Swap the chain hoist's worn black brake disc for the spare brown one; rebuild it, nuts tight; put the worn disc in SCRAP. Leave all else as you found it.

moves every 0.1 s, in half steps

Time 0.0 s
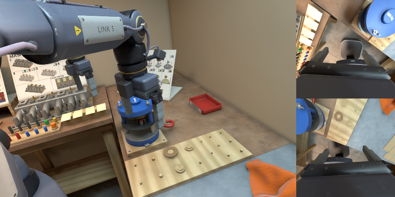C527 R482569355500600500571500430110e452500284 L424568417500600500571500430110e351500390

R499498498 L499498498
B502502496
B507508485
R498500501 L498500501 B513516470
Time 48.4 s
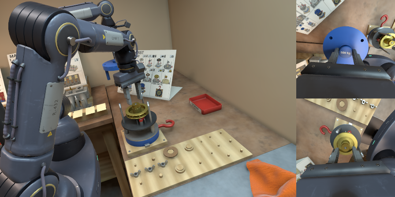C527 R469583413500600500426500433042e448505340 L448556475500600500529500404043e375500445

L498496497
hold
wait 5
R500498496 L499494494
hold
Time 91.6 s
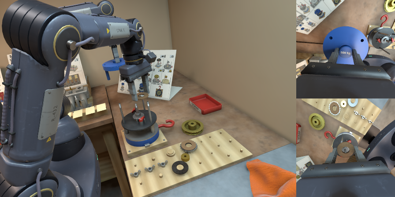C527 R476576407500600499432499426054e452505333 L448556474500600500529500404043e375500445

R457560542502526499500
R476576523503518501500
R491568508501508502500e517514518
R496550500e516514512
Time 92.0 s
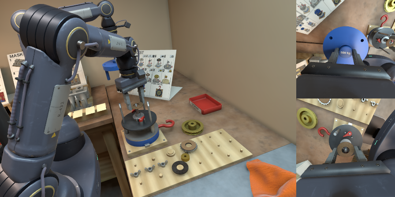C527 R469590413500600500423500437054e453507341 L448556474500600500529500404043e375500445

R498534497
R498522497502500499500
R498510497
hold
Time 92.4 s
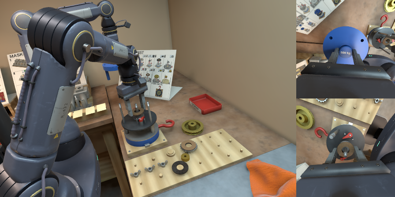C527 R469596413500600500423500437054e454508342 L448556474500600500529500404043e375500445

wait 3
R499500498
R500502500
R499506498
R499506498
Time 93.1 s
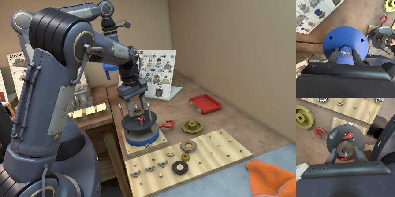C527 R469597413500600500423500437054e454509342 L448556474500600500529500404043e375500445

R498508497
R499510498
R499512498
R498512497
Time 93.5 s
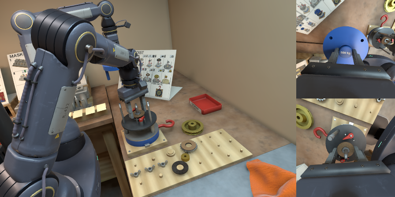C527 R469599413500600500423500437054e454509343 L448556474500600500529500404043e375500445

R498506497
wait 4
R499498498500500500516
hold
hold
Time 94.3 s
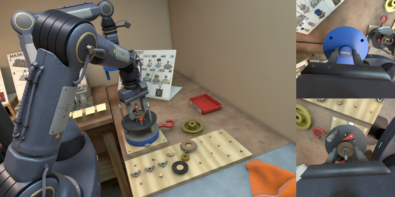C527 R469600413500600500423500437054e455509343 L448556474500600500529500404043e375500445

R498500497
hold
hold
hold
hold
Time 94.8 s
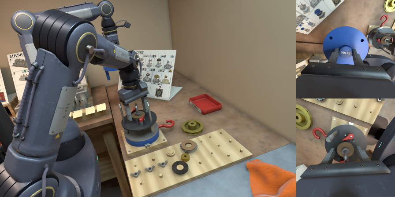C527 R469600413500600500423500437070e455509343 L448556474500600500529500404043e375500445

R499490498
R499474498
R508456491500502500508
R529442479500508500500
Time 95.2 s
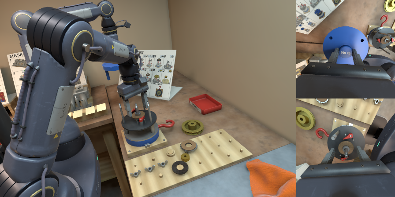C527 R471594412500600500422500438071e454508341 L448556474500600500529500404043e375500445

R552454466500514500500
R573486454500518500500
R582516449500520500500
R583530451499522498500
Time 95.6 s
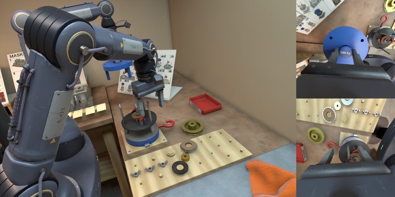C527 R487592403500600500414500450078e456508336 L448556474500600500529500404043e375500445

R577540454499522498500
R575546453500524500500e538522490
R573552454500524500500
R570558458502524499500
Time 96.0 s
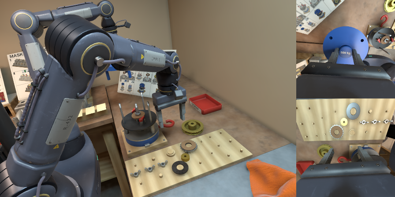C527 R504604394499600500406499466078e464513334 L448556474500600500529500404043e375500445

R561564461501520497500
R552570466499518498500
R539566476500514500500
R522550485500508500500
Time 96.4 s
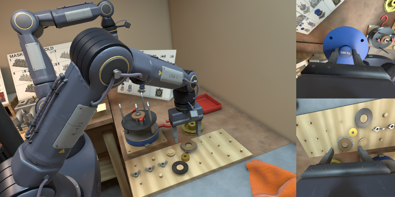C527 R515618388499600500403499478078e471519336 L448556474500600500529500404043e375500445

R507532492502504499500
hold
hold
hold
hold
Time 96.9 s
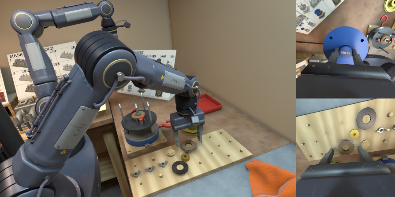C527 R515621388500600500402500479078e472521336 L448556474500600500529500404043e375500445

hold
hold
R499510498
R499520498
R497524499
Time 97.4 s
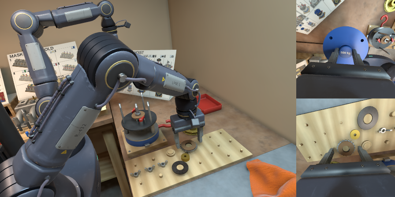C527 R515624388500600500402500479078e473522337 L448556474500600500529500404043e375500445

R497522499
R497514499
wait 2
R499498498500500500460
R499498498500500500460
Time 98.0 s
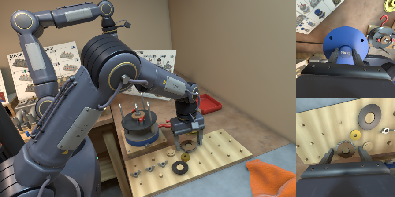C527 R515626388500600500402500479078e474523338 L448556474500600500529500404043e375500445

R499498498500500500460
hold
hold
R499498498500500500460
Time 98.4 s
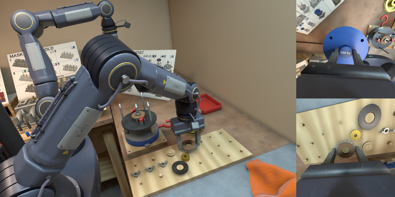C527 R515626388500600500402500479060e474523338 L448556474500600500529500404043e375500445

R499496498500500500490
R499486498499500498490
R497468499499500498490
R496440500500496500500e486482483
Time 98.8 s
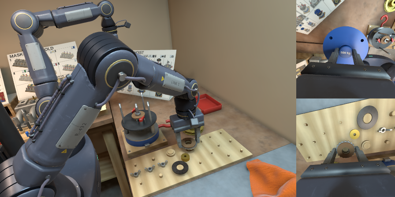C527 R515622388500600500402500478060e473522337 L448556474500600500529500404043e375500445

R494416501500492500500
R487402505500488500500
R476398511500486500500
R468402516500484500500
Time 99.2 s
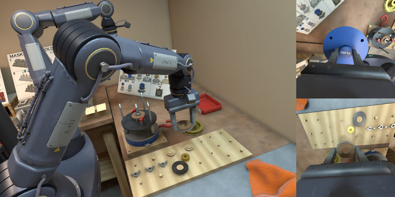C527 R511601390500600500405500469060e466515333 L448556474500600500529500404043e375500445

R459404521500482500500
R448412527500482500500
R440420532501480502500
R431432537501480502500
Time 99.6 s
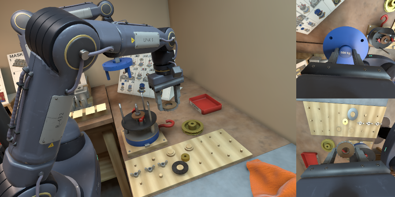C527 R500582396500600500410500455060e458509332 L448556474500600500529500404043e375500445

R424444540500480500500e478486506
R417460544500480500500
R412474547500482500500
R412496547500484500500
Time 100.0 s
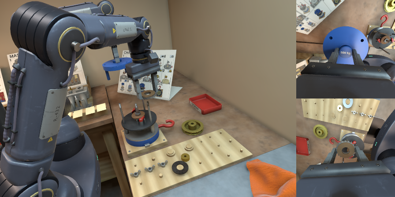C527 R481575407500600500418500443060e453506334 L448556474500600500529500404043e375500445

R415520545500486500500
R436552534500490500500
R464576518500492500500
R485576506501496502500
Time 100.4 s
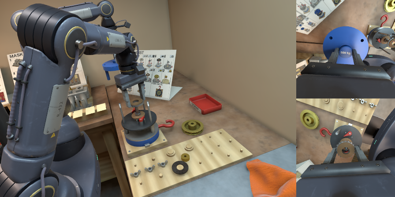C527 R470588413500600499422500437060e451506340 L448556474500600500529500404043e375500445

R496556500
R498536497
R498522497
R498510497
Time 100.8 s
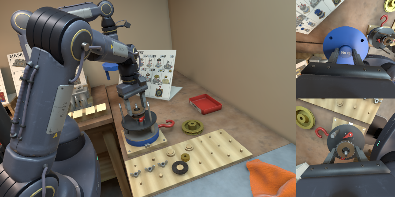C527 R469595413500600500422500437060e453508342 L448556474500600500529500404043e375500445

hold
hold
hold
R499498498
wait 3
R500500496
R500502496
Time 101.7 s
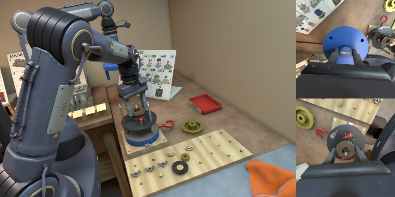C527 R469596413500600500422500437060e453508342 L448556474500600500529500404043e375500445

R498506497
R498508497
R499510498
R499508498
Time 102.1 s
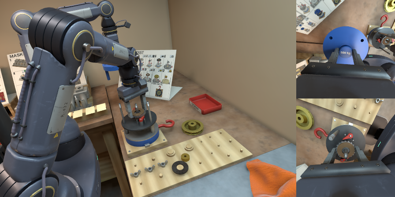C527 R469598413500600500422500437060e454509343 L448556474500600500529500404043e375500445

R498506497
R498500497
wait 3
R499500498500500500518
hold
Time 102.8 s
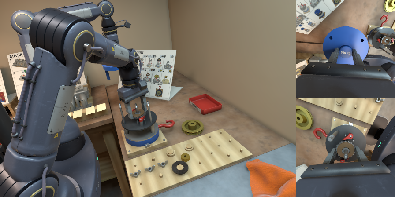C527 R469599413500600500422500437060e454509343 L448556474500600500529500404043e375500445

hold
hold
hold
hold
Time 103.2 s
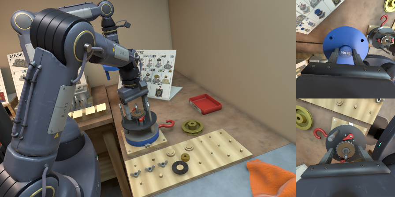C527 R470599413500600500422500437078e454509343 L448556474500600500529500404043e375500445

R498488497
R498472497
R502448499502494499468e498494485
R506420499500484500500e498494480
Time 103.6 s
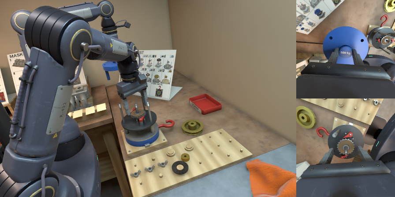C527 R470591413500600500425500434078e453508341 L448556474500600500529500404043e375500445

R521406500500476500500
R539412503500470500500
R561438507500464500500
R583480508500462500500
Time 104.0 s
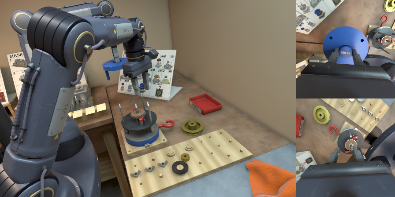C527 R481575415500600500443500418046e455508340 L448556474500600500529500404043e375500445

R594516509500458500500
R592540508500456500500
R583556508499454498500
R580566508501452497500
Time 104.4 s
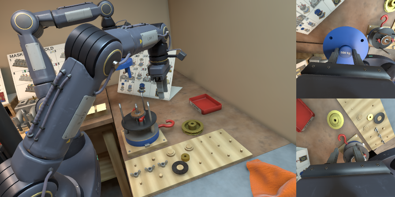C527 R500585418500600500474500404046e465518346 L448556474500600500529500404043e375500445

R575572506502454499500
R568572507500456500500
R566578507499458498500e546568525
R561582507502460499500
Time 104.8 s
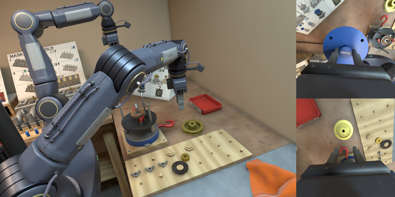C527 R515601420500600499506499400046e475531352 L448556474500600500529500404043e375500445

R556586505502464499500
R549588505502468499500
R533576502499474498500
R519556501499484498500
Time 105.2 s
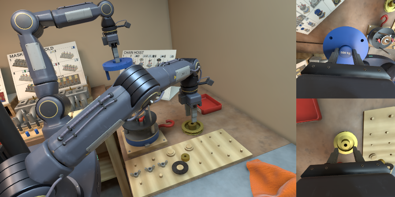C527 R525619421500600499528499404046e481545357 L448556474500600500529500404043e375500445

R508532498502492499500
R503512496
hold
hold
R497498499
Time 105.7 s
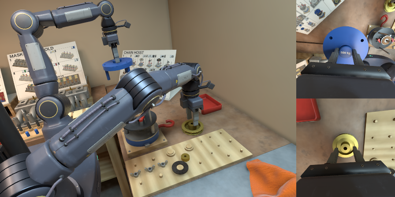C527 R526622421500600500529500404046e482548357 L448556474500600500529500404043e375500445

hold
hold
hold
R499508498
R497518499
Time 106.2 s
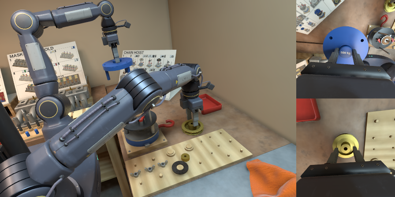C527 R526624421500600500529500404046e482548357 L448556474500600500529500404043e375500445

R497524499
R498522497
R498514497
hold
